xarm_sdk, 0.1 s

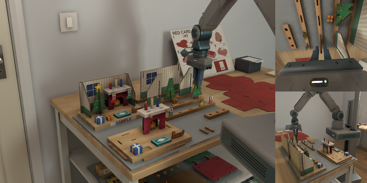R 571 98 105, 0 0 -100, 95 32 0, 15. Camera -577 711 549, 90 -26 -36, -27 -96 1
arm.set_servo_cartesian([571.1, 98.3, 104.9, -179.8, -0.2, 108.4])
arm.set_gripper_position(119)

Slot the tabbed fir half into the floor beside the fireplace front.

arm.set_servo_cartesian([571.2, 98.4, 104.8, -179.8, -0.1, 108.4])
arm.set_gripper_position(3)
